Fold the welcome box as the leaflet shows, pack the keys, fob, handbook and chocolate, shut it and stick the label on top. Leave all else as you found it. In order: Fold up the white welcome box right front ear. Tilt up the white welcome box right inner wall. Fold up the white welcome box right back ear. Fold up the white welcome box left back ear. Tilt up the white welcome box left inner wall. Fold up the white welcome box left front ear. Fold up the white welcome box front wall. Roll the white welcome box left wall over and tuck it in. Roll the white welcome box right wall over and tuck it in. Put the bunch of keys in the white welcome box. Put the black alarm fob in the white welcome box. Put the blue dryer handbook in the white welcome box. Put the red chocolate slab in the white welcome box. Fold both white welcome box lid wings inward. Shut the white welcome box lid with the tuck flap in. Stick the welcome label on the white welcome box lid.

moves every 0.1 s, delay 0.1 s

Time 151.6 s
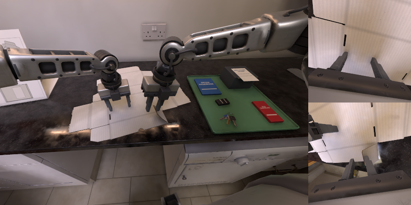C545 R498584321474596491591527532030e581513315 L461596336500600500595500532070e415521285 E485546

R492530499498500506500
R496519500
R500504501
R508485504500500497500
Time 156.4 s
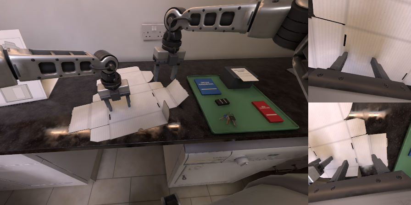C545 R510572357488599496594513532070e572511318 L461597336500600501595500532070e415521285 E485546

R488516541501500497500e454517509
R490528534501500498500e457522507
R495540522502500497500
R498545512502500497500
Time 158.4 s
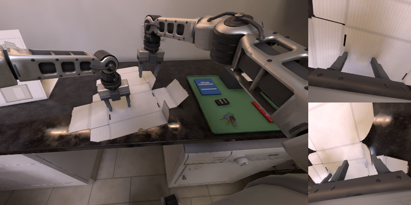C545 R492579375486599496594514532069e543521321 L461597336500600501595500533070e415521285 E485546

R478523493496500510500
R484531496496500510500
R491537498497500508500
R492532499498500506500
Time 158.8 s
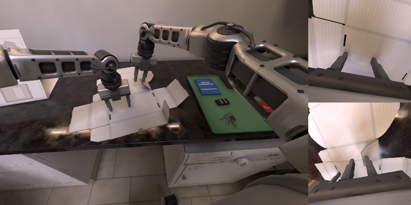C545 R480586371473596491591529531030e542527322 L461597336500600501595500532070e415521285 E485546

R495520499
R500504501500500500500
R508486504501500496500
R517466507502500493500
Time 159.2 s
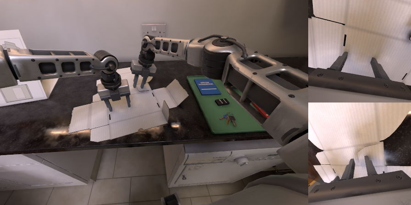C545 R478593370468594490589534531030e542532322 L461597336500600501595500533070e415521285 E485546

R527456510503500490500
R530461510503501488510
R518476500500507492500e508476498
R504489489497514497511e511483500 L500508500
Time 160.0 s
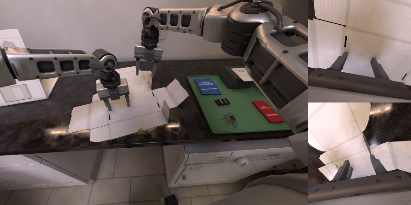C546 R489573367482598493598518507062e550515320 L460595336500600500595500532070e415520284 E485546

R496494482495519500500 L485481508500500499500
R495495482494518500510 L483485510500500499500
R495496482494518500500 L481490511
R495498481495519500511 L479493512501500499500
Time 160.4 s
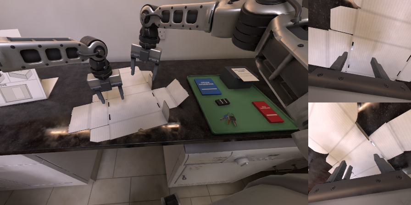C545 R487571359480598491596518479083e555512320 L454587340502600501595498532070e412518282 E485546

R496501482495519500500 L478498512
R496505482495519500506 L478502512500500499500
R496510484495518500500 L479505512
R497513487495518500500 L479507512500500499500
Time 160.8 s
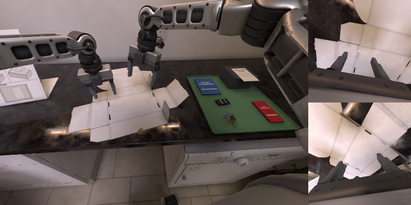C545 R485571351478597489586515452100e558510319 L445586345503600501595497532070e410519281 E485546

R497516491495519500500 L479507512
R498518494495519500500e501501500 L479507511501500499500
R499519497495518500500 L479507511
R499519499495518500500 L480506511
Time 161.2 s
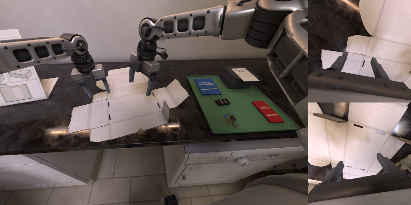C545 R484577347475596489570510429100e560510319 L436588350505600501595495532070e410522282 E485546

R499519499495519500500 L488504507
R500520500495519499500
R500519500495518500500
R500519500496517500500
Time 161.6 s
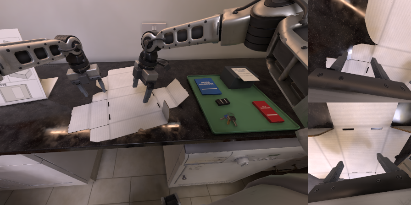C546 R483584346472596489550505414100e560513320 L430590352505600502595495532070e411524282 E485546

R500521500498511500500
R499522500
R500523500
R500521500
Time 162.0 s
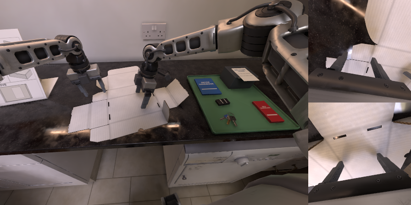C545 R483594346471595490532500405100e560517321 L430590353505600502595495532070e411524282 E485546

R501519501 L500501501
hold
R501519500
hold
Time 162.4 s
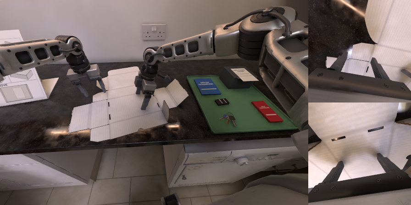C545 R483596347470595490532500405100e559518322 L430590353505600502595495532070e411524283 E485546

hold
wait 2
L499502504
hold
hold
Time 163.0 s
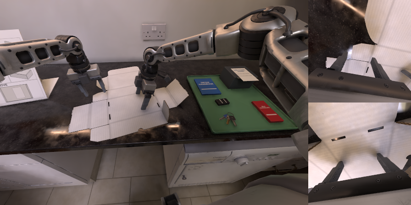C545 R483595347470595490532500405100e559518322 L430590353505600502595495532070e411525283 E485546

L500504503
L501513503
L502521502
L502519502e503507502
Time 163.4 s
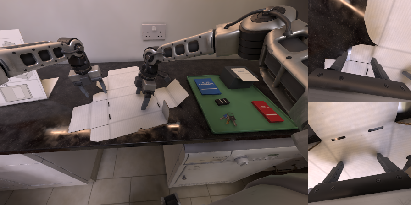C545 R483595347470595490532500405100e559518322 L430593354505600502595495532070e412526284 E485546

L503511503e504502502
L505506504e505500502
L506503504500500499500
L506496504
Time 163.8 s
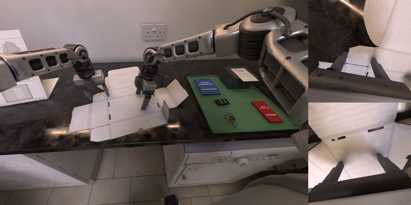C545 R483596347470595490532500405100e559518322 L432597354504600502594495532070e413528285 E485546

L505489504500500498500
L507480504501501496500
L511475506502501495500
L518474508502501494500
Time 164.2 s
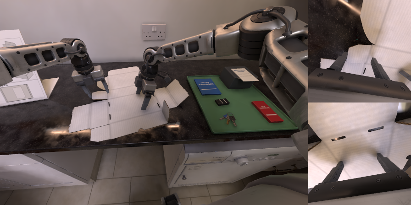C545 R483596347470595490532500405100e559518322 L433591355507600503594492532071e413526285 E485546

L524475510501500494500
L530480512501500494500
L533487513502501494479
L533498512503501492500
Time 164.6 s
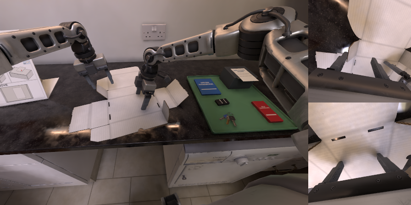C545 R483596347470595490532500405100e559518322 L441581357513599505594487532071e417522286 E485546

L529509511503501490474
L521523509502500490500
L515531508502500491500
L509538506502500493500
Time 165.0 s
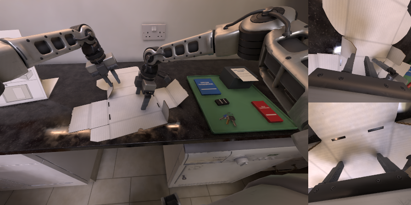C545 R483596347470595490532500405100e559518322 L454583362526596509591473531030e420525288 E485546

L507533505502500494500
L503521503
L499505502
L491485499499500503500
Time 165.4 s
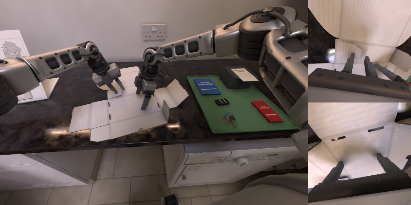C545 R483596347470595490532500405100e559518322 L456593363532594512589466530029e421532288 E485546

L481465496497500507500
L472457493496500511500
L468463489496500512516
L466477481497500509500e476475486
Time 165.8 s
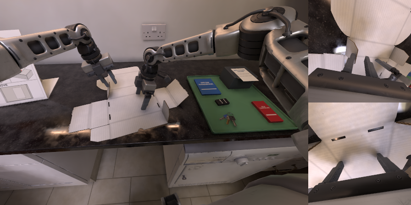C545 R483596347470595490532500405100e559518322 L449581360523597509592476531030e418524287 E485546

L466490472497500505516
L467498467498500503500
L468501466498500503508
L471507465498500503500
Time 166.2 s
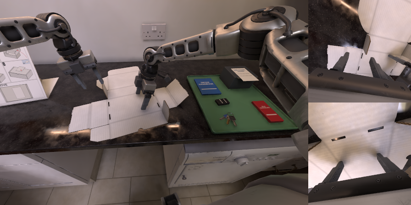C545 R483595347470595490532500405100e559518322 L434574346513599506594486531070e404516278 E485546

L474514465498500503500
L479522466498500503500
L482527467498500503500
L486531468498500502500e481506478
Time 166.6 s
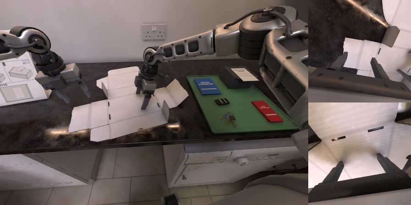C545 R483595347470595490532500405100e559518322 L424580331508600504594491532070e391516266 E485546

L488532471498500502500
L493521483
hold
hold
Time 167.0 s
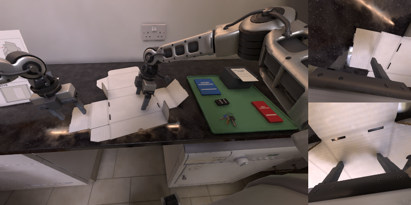C545 R483596347470595490532500405100e559518322 L420590320506600502595494532070e384519258 E485546

hold
L501512503
L503522504
L504520503
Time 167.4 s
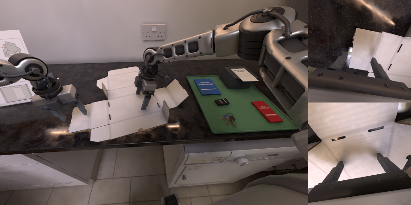C545 R483596347470595490532500405100e559518322 L420593320505600502595494532070e384519258 E485546

L503511503
L505506504
L506503504
L506498504
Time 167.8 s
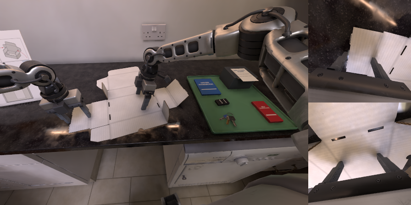C545 R483596347470595490532500405100e559518322 L422597321505600502595495532070e385522260 E485546

L504492503
L506485504501500497500
L509481505502500496500
L514477506502501495500
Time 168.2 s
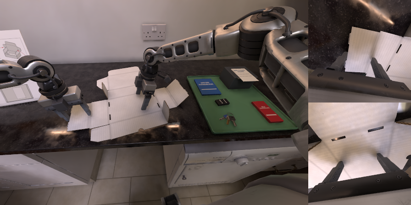C545 R483596347470595490532500405100e559518322 L423593321506600502594494533071e386520260 E485546

L519474508502501494500
L528476511502501494500e508489508
L535480513502500493500
L542490516502500492500
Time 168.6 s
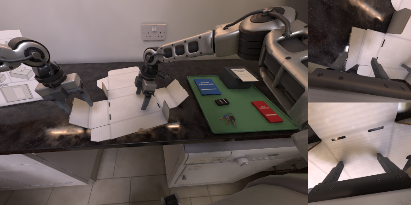C545 R483596347470595490532500405100e559518322 L430581324511599505594488532071e387516261 E485546

L541498515501500493500
L521492508500501498500
L499480498499500503500
L496482482499500504500
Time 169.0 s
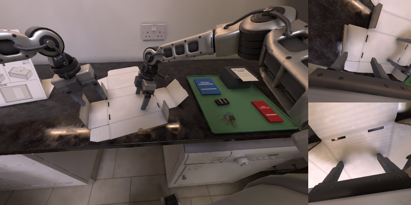C545 R483596347470595490532500405100e559518322 L442576327515599506594484531070e392514267 E485546

L505495468498500503500e492488486
L511505462498500503500
L511509463499500503500
L508519469499500502500
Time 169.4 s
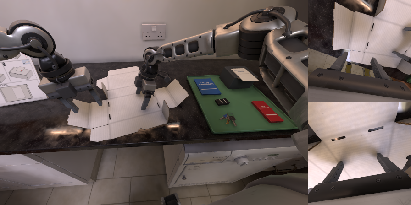C545 R483596347470595490532500405100e559518322 L445573314509599504594490532070e389509262 E485546

L505530476498500502500
L503539486498500502500
L501541495498500502500
L501537500e506512511
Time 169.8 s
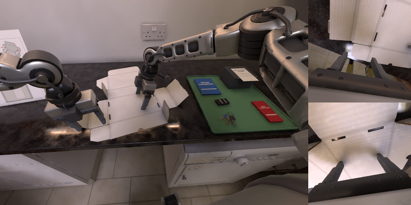C545 R483596347470595490532500405100e559518322 L447586304506600503595493532070e388513261 E485546

L502529503e505509509
L503519504
L503511503500500500500
L505505504
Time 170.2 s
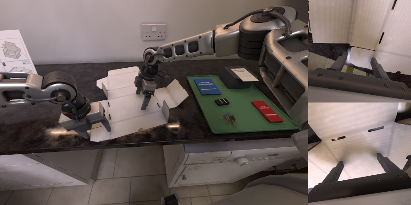C545 R483596347470595490532500405100e559518322 L448597304505600502595494532070e389517264 E485546

L507502504
L507496504
L504489504501500498500
L507480504502500496500
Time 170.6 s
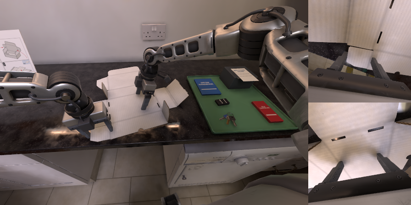C545 R483596347470595490532500405100e559518322 L450596305504600502595495532071e391517266 E485546

L511474506502501494500
L517473508501501494500
L523474510502500494500
L530479512502500493500
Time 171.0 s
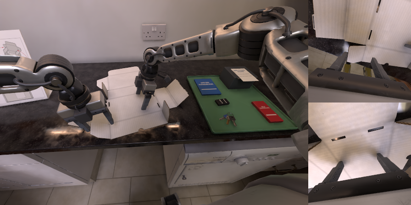C545 R483596347470595490532500405100e559518322 L454585306509599504594490532071e391514265 E485546

L533486513502501493480
L532498512502501492500e511501512
L528509511503500490472e507507509
L521523509503500489500
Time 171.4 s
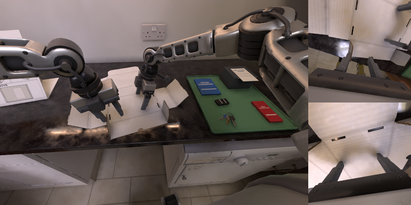C545 R483596347470595490532500405100e559518322 L465579310517598507593482531050e395512269 E485546

L515531507503500490500
L510535505502500492500
L507531505502500494500
L503520504
